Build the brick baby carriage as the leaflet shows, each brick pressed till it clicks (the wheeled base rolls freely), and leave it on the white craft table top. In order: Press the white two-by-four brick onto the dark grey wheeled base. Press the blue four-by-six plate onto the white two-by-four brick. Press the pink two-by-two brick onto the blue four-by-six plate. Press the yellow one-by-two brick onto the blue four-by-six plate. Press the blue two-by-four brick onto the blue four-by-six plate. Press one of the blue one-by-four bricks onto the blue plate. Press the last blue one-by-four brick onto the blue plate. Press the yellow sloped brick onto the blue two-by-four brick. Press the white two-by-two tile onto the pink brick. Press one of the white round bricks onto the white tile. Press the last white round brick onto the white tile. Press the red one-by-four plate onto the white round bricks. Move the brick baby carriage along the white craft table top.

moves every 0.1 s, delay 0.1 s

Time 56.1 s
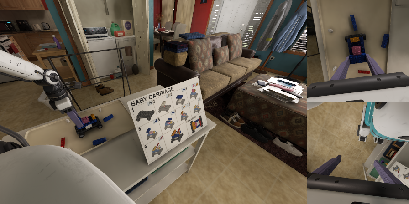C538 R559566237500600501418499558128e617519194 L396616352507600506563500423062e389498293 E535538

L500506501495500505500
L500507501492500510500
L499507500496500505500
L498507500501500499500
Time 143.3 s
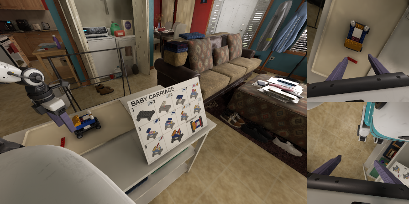C538 R559566237500600500418500558128e617519194 L389612336500600501586500449079e380500276 E535538

L476522489500534500500
L479521491500530501500
L483518493500524501500
L489513495500517501500
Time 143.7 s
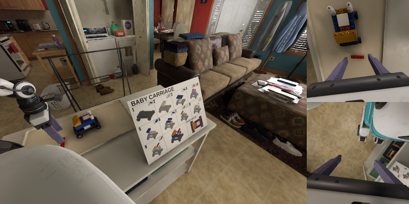C538 R559566237500600501418499558128e617519194 L381621333501600501559500419079e377505274 E535538

L493509497500510501500
L497504499500505500500
hold
hold
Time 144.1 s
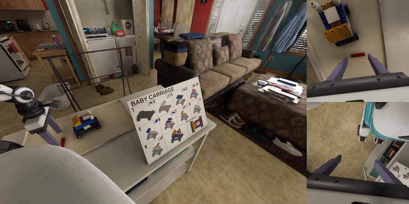C538 R559566237500600501418500558128e617519194 L378624331500600500547500412079e376507274 E535538

L501507500499499501500
L501514501
L500517501
L500516500
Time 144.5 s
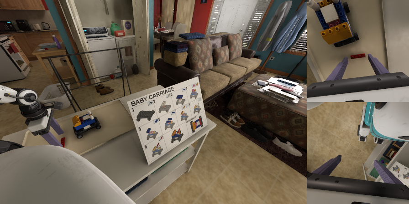C538 R559566237500600501418500558128e617519194 L378628332500600499547500412079e376509276 E535538

L500513500
L500509500
L500504500
hold
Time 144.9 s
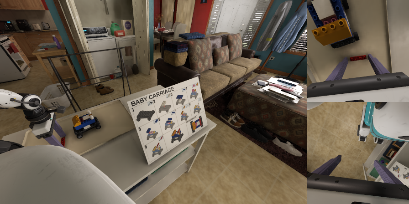C538 R559566237500600501418500558128e617519194 L378633332500600500548500412079e376511280 E535538

hold
L500500500500500500460
L500500500500500500460
L500500500500500500460
hold
L500500500500500500460
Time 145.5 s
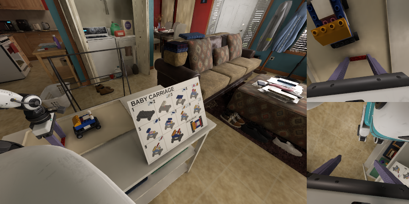C538 R559566237500600501418500558128e617519194 L378633332500600500548500412063e375511280 E535538

L500500500500500500490
L500500500500500500490
L500500500500500500490
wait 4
L501490501
L502478502500499500500
L504462504500497500500
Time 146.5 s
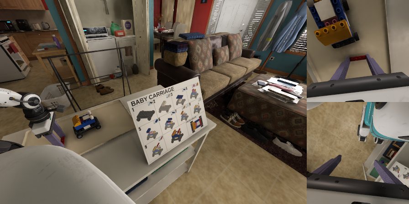C538 R559566237500600500418500558128e617519194 L379628332499600500548500412063e376509278 E535538

L508451508500496500500e504484481
L511445510500496500500
L513446513500495499500
L519459519500495499500
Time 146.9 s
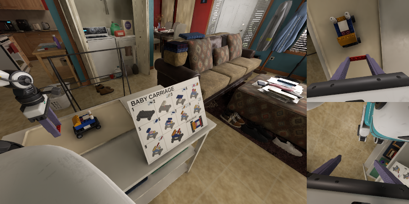C538 R559566237500600500418500558128e617519194 L383605336499600500554501416063e378502271 E535538

L527474527500495499500
L535488535500495500500
L539497540500495500500
L536503537500496499500
